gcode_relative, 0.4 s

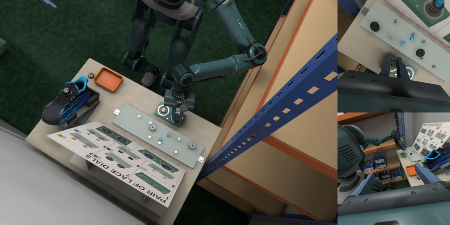R 324 -237 247, 6 97 -22, 100 -6 2, 110. L 474 351 63, 40 16 -90, 36 -93 0, 17. Base. Camera 778 473 1015, -30 -16 -94, -50 87 1

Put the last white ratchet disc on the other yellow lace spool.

T2 G91 G1 X-11.0 Y-5.3 Z-11.3 A0.0 B0.0 C0.0 S12.7
